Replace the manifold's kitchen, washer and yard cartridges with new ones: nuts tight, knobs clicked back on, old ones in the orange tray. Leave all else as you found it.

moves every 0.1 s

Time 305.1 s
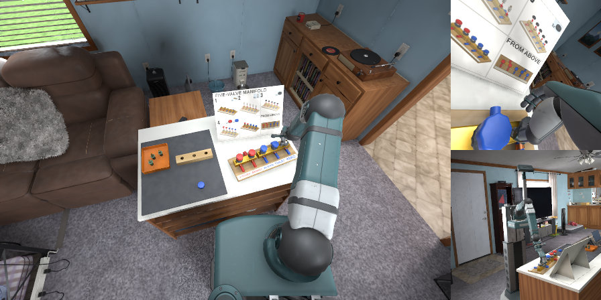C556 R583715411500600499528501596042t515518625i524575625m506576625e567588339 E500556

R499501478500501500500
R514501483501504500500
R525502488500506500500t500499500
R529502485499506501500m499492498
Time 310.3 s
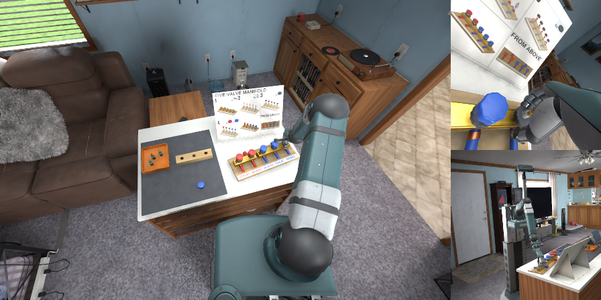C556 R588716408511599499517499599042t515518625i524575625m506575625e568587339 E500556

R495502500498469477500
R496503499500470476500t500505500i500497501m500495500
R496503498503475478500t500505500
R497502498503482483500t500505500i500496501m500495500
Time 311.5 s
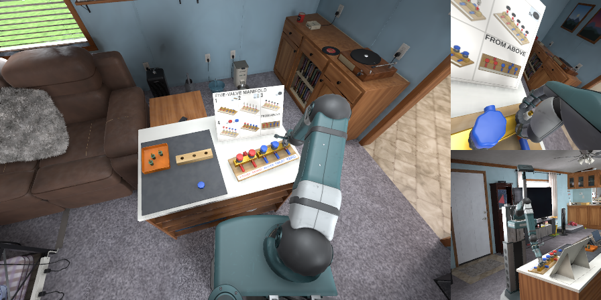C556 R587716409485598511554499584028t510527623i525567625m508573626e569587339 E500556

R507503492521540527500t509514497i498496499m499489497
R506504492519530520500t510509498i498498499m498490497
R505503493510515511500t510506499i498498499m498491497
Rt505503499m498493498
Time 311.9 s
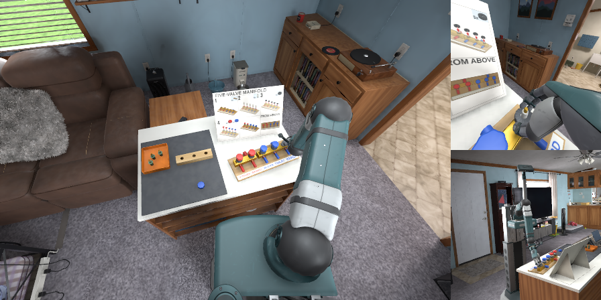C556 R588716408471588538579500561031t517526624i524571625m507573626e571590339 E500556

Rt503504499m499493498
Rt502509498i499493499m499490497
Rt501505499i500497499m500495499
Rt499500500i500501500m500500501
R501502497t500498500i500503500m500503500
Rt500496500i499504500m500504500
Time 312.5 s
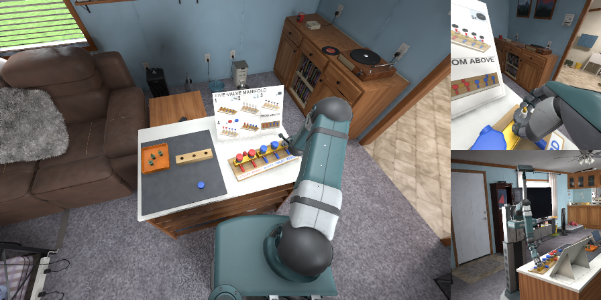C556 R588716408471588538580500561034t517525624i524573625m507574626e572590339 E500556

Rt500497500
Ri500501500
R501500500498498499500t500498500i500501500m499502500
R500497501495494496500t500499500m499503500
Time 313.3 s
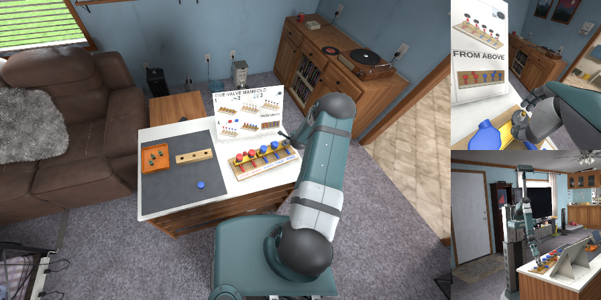C556 R588711408477595521568500574041t517520624i524575625m507577626e570584337 E500556

R498488502492485490500
R498488502493485490500
R498488502494485490500
R498488502494485490500
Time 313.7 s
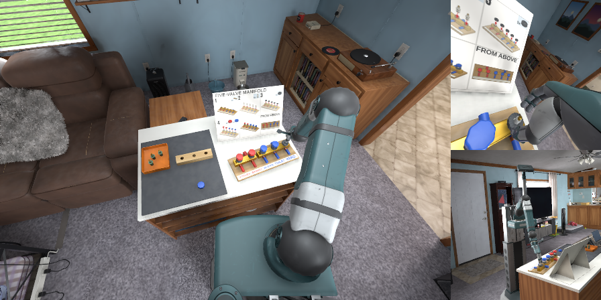C556 R588706408488599507549500587041t516519624i524575625m507575625e569579336 E500556

R495489500495485491500t499499501
R489490496496486492500
R478494490498488494500
R465497483499490497500
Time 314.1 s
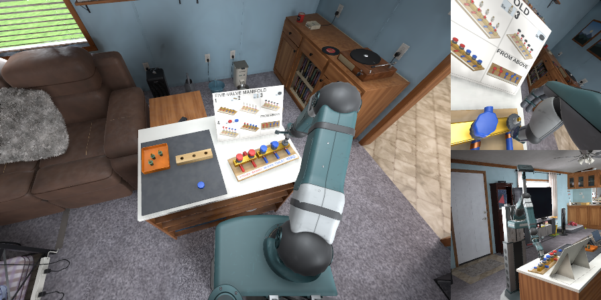C556 R583702406499600500530500595042t515518625i524575625m507575625e565574334 E500556

R456500478500492499500
R451501475500492500500
R449501475500491501500
R448501475499491501500
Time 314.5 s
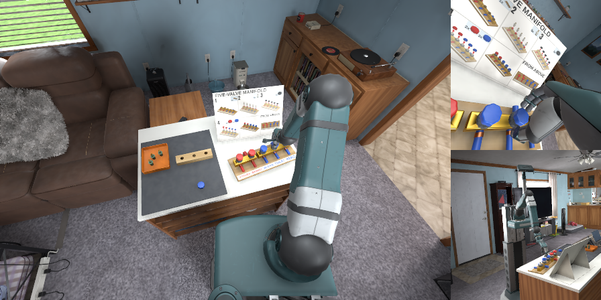C556 R564701396500600501518499598042t515518625i524575625m507575625e556569333 E500556

R448501475499490501500
R448501474499489500500
R448501474500489500500
R448501474500489501500
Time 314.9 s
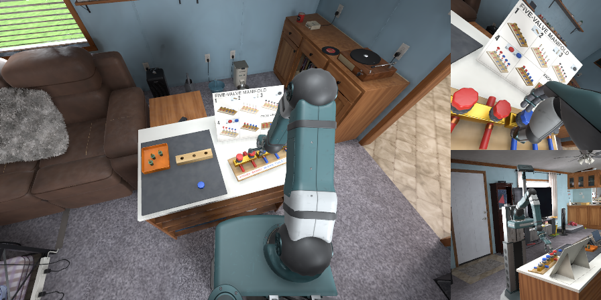C556 R543701385501600500502500600042t515518625i524575625m507575625e545565332 E500556

R447500475500488501500
R447500475499487500500
R448501474499487500500
R447501474500487501500
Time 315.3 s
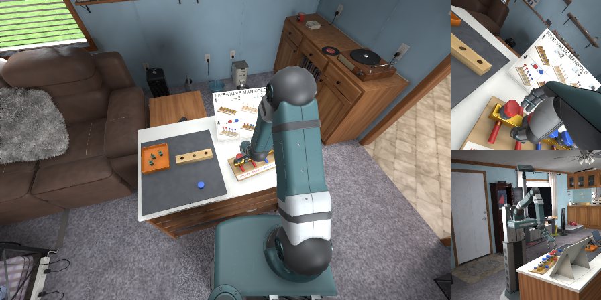C556 R522701374501600500484500599042t515518625i524575625m507575625e533563329 E500556

R447501474500486501500
R447501474500486500500
R447501474500486500500
R447500474500485501500
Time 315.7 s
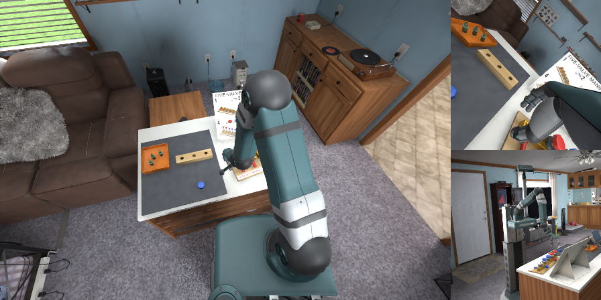C556 R501701363500600500464500593042t515518625i524575625m507575625e519562325 E500556

R447501473499485500500
R447502472499485500500
R448507474500486501500t500498500i500502500m500502500
R452515476500487501500
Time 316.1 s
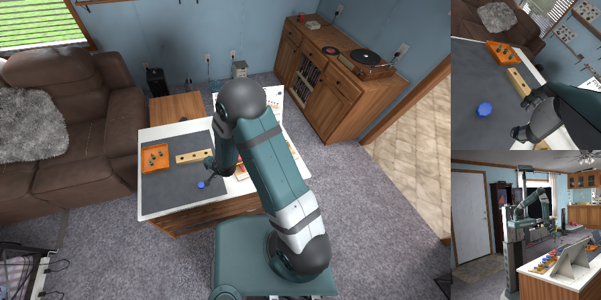C556 R480701352501600500445500583043t515518625i524575625m507576626e506563319 E500556

R461522480500490501500t500496500i500504500m500504500
R472525485499493501500
R483520491500496500500
R492511496500498500500
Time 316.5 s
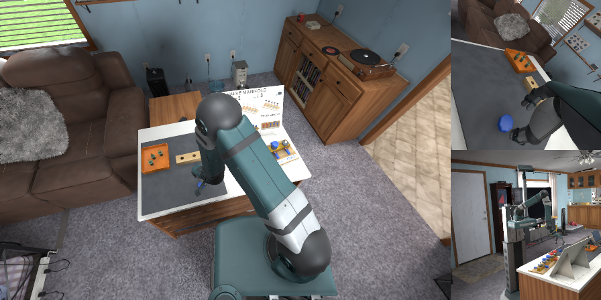C556 R468710346500600500435500576050t515515625i524579625m507579626e496571318 E500556

R498505498
hold
hold
R499502500
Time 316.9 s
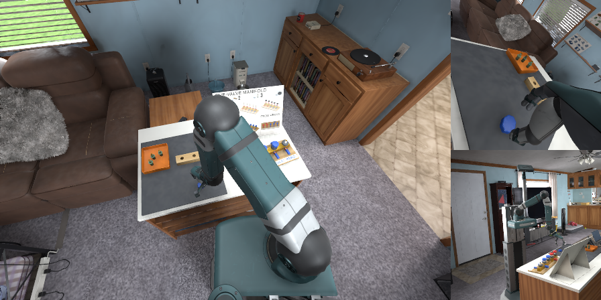C556 R467711346500600500435500576050t515514625i524579625m507580626e495572319 E500556

hold
R500501500
hold
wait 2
R500513500
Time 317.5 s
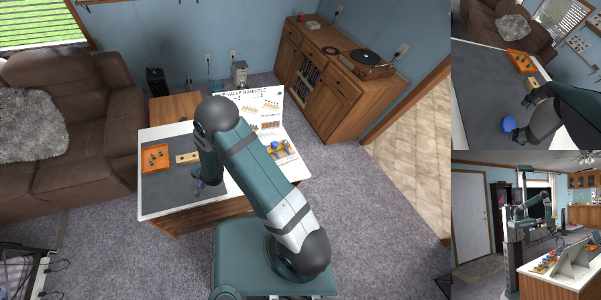C556 R467712346500600500435500576050t515514625i524579625m507580626e495572319 E500556

R500525500t500503500m500499500
R501530500t500507499i500498500m500497499
R500527501t500503500i500497500m500497500
R501521500t500504500m500498500
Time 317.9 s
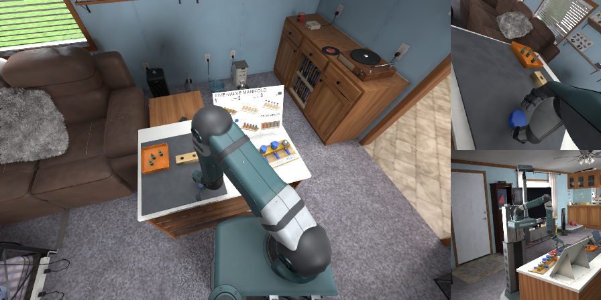C556 R467723346500600500435500576043t515519625i524577625m507577625e492582322 E500556

R501515500t500504500i500495500m500495500
R500509500i500495500m500495500
Rt500505500i500495500m500495500
Ri500495500m500495500
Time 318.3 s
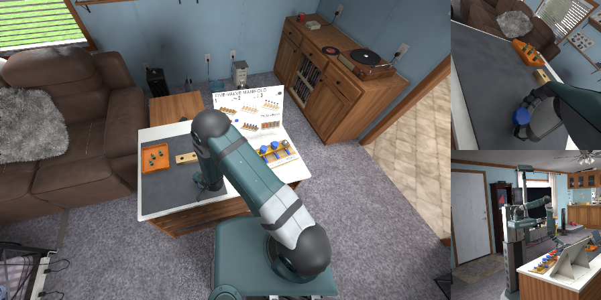C556 R467726346500600500435500576034t515523625i524572626m507572625e491586323 E500556

Ri500498500m500499500
Rt500506498i500497499m500497499
R500502500t501511497i499496499m500496498
R500500500t501511497m500495498
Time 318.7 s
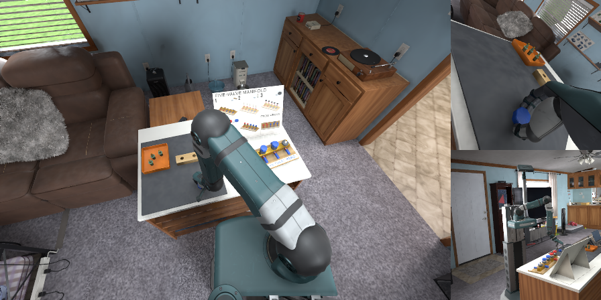C556 R467726346500600500435500576031t516524624i524570625m507571625e491586324 E500556

R500489500t501512497i499494499m500494498
R501476500500501500500t500511498
R506464503500502500500
R513456506500504500500
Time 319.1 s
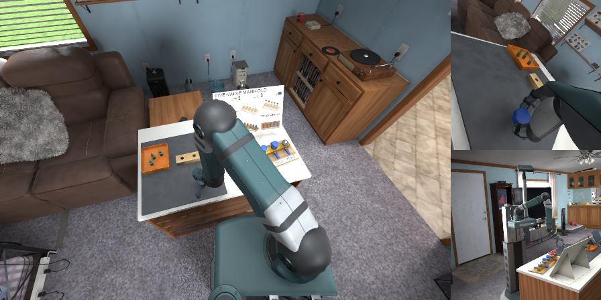C556 R469714347500600500437500577031t515525624i524570625m507571625e494577321 E500556

R523457511500506500500
R532464516500509500500
R541479521500512500500
R547492525500513500500
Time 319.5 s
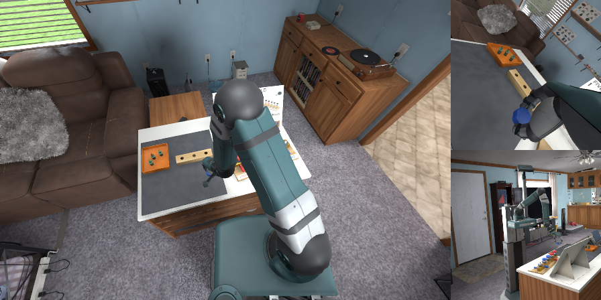C556 R483701354499600500449499586031t515525624i524570625m507571625e506563319 E500556

R550499527500514499500
R551501527500514499500
R552502526500515500500
R552503526500515500500
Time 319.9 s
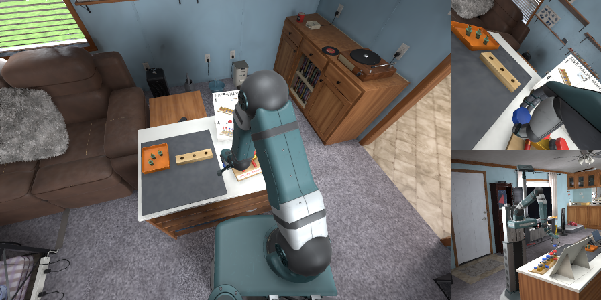C556 R503701364499600500468500595031t515525624i524570625m507571625e519562325 E500556

R553503527500514499500
R553502527500514499500
R553502526500514499500
R553502526500513499500
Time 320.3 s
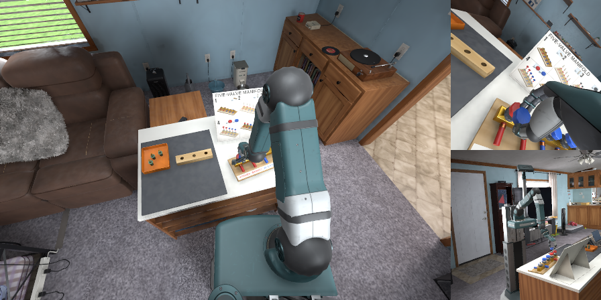C556 R524701375499600499488500599031t515525624i524570625m507571625e533563329 E500556

R552502527500513499500
R552502526501512500500
R552502526501512499500
R553502526500511499500
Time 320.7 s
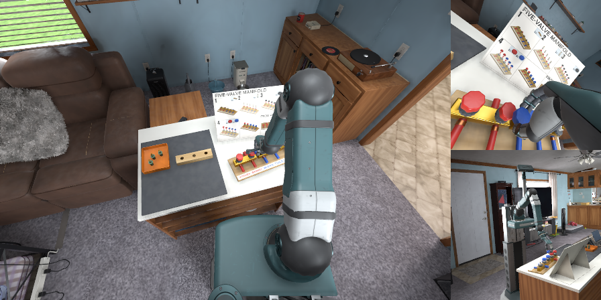C556 R545702387500600500506500600031t515525624i524570625m507571625e545565332 E500556

R553501526500511499500
R552501525500510500500
R551502524500510500500
R551502525501509499500
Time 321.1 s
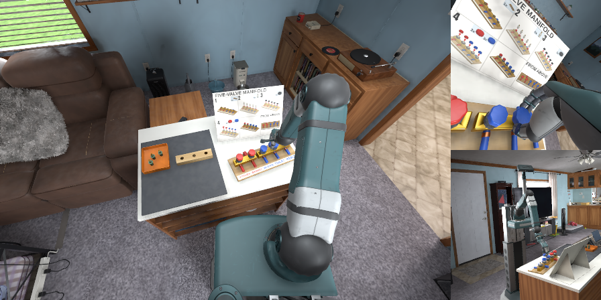C556 R566702397499600499521501598031t515525624i524570625m507571625e556569333 E500556

R551502525501508499500
R549501524500508499500
R542501519500507500500
R532501514501505500500
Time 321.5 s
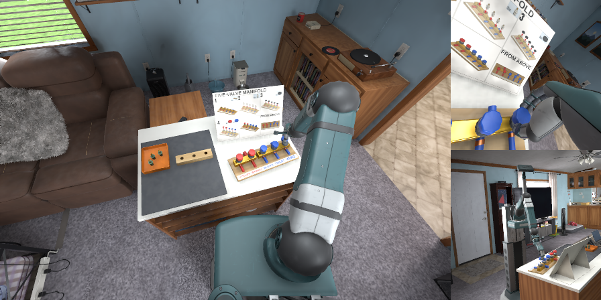C556 R585702407499600499531501595031t515525624i524570625m507571625e565575334 E500556

R518502508
R507503502
hold
R500502500
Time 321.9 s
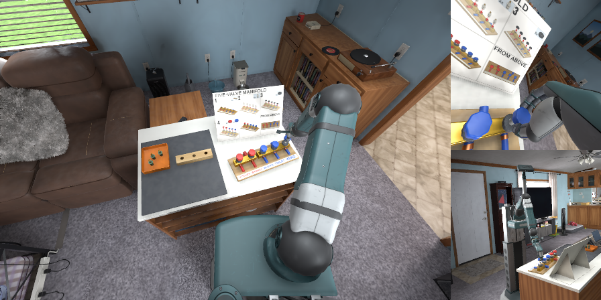C556 R588703408500600500532500595031t515525624i524570625m507571625e567577335 E500556

R500502500500500500500t502511498m499494499
hold
hold
hold
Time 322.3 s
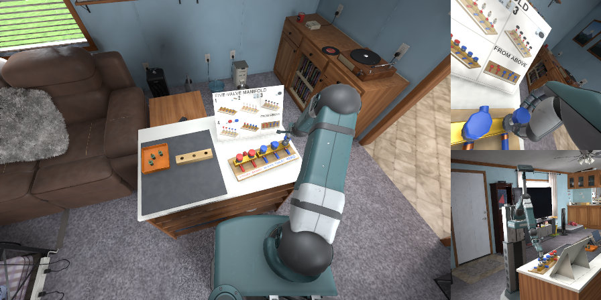C556 R588703408500600500532500595031t516524624i524570625m506571625e567577335 E500556

R501506500501502501500
R501511501502503502500
R501512501
R500510501501501501500
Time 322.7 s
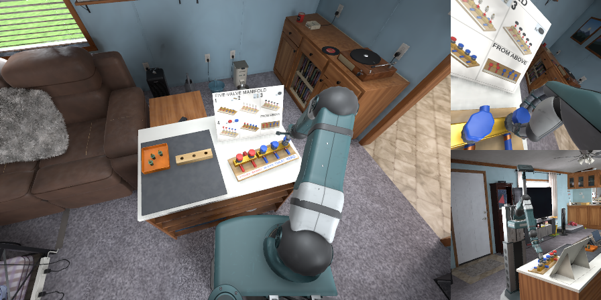C556 R588707408498600502535499594031t516524624i524570625m506571625e568579336 E500556

R500507500
R500507500500500500500t500508498i500496499m500496499
Rt500503500i500499500m500499500
Rt500499500i500501500m500501500
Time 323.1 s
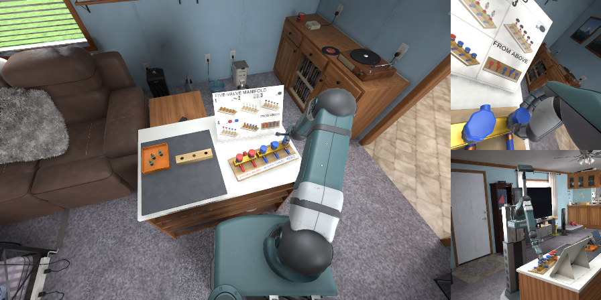C556 R588708409498600502535499594033t516523625i524571625m506571625e568581337 E500556

Rt500497500i500503500m500503500
Rt500497500i500503500m500503500
hold
Rt500498500
hold
R500501500
Rt499500500
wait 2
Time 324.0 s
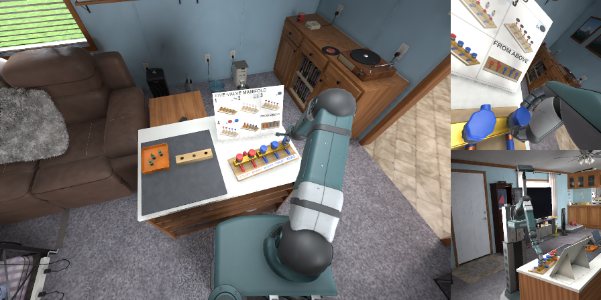C556 R588708409498600502535499594039t515520625i524573625m506574625e568581337 E500556

R500493499499498499500
R500486499498497498500t500501500m501499500
R499488499t501507499i500497500m500497499
R499496500499499499500t500502500i500498500m500497500
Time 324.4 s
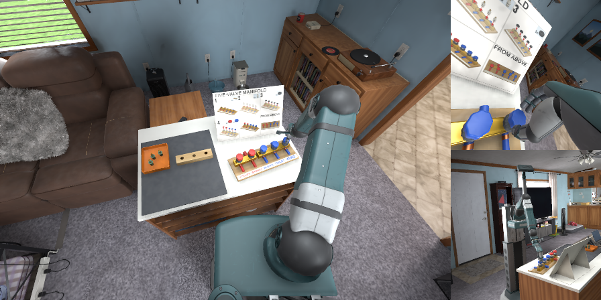C556 R588704408500600500532500595034t515523624i524572625m506573625e568578335 E500556

Rt500509498i500495499m500496499
R500502500500500500500t500499500i500499500m500499500
Rt500498500
Rt500500501i500500501m500499500
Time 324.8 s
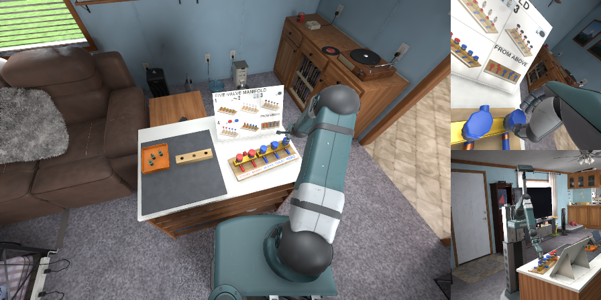C556 R588704408500600500532500595031t515524624i524570625m506571625e568578335 E500556

Rt501511498i499495499m500495499
Rt500505499i500497499m500498499
Rt501514496i499491498m500493498
Rt499499500i500500501m500500501
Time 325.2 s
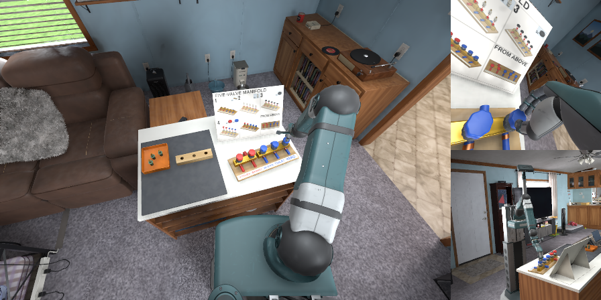C556 R588704408500600500532500595015t516535622i523564624m506565623e568578335 E500556

Rt501510497i499495499m500495499
Rt499493503i501502501m500501502
Rt500504500i500496499m500497499
Rt499494503i501500501m500499501
Rt500506498i500496499m500496499
Rt499496501i500501501m500499501
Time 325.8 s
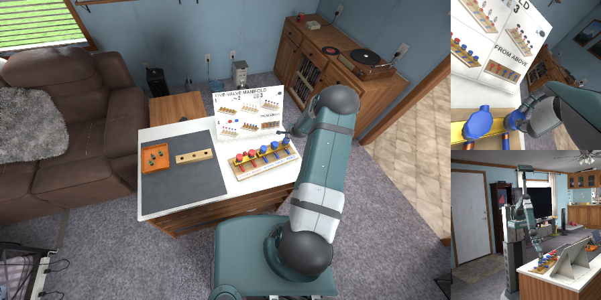C556 R588704408500600500532500595011t515535623i524561624m506562624e568578335 E500556

Rt500497501m500500501
Rt500498501i500501501m500501501
R500503500t501513496i499493498m500494498
R500506500t501506499i500497499m500497499
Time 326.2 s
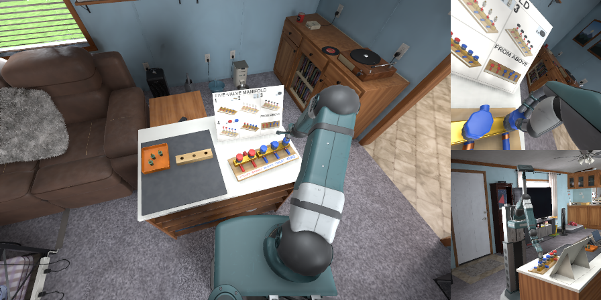C556 R588705408500600500532500595006t516539622i523559625m506560624e568578335 E500556

R500509500t501515495i499492497m500492497
R500513499t502519491i499489496m499490495
R500517499t502516493i499492497m499492496
R500518497t500503499i499496500m500499500
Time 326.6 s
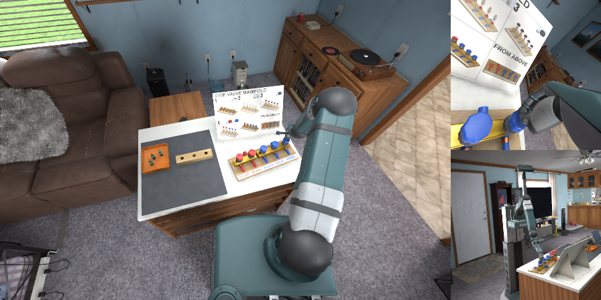C556 R589706410500600502532498595000t516549619i523555622m505553621e568580337 E500556

Rt500499501i499498501
Rt499485505i501505503m501507504
R499517495i501506504m501508505
Rt499485505i502508504m501509505
